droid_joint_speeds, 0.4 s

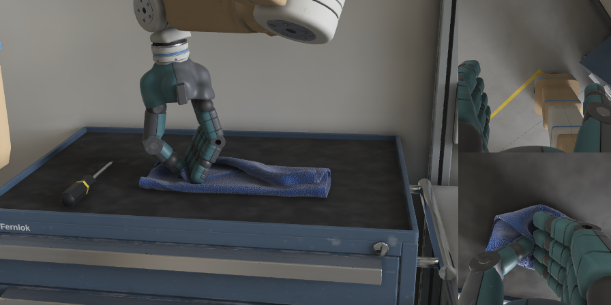R joints -9 61 100 55 -89 119, 332 -571 37, -3 -10 -99, -38 -92 10, 0, tips 0 -15 181, 43 9 184, 14 9 184, -14 9 184, -43 9 184. L joints 49 13 57 15 -105 97, 651 242 98, 0 0 -100, 0 -100 0, 156, tips 0 97 180, 43 -93 183, 14 -93 183, -14 -93 183, -43 -93 183. Torso joints 728. Camera -586 -41 407, 79 -53 -32, -56 -82 -3

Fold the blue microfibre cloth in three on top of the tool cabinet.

[0.00, 0.01, 0.00, 0.02, 0.00, 0.02, 1.00, 0.000, 0.070, -0.041, 0.000, -0.034, -0.016, 0.000, -0.034, -0.016, 0.000, -0.034, -0.016, 0.000, -0.034, -0.016, 0.00, 0.00, 0.00, 0.00, 0.00, 0.00, 0.00, 0.000, 0.000, 0.000, 0.000, 0.000, 0.000, 0.000, 0.000, 0.000, 0.000, 0.000, 0.000, 0.000, 0.000, 0.000, 0.000]
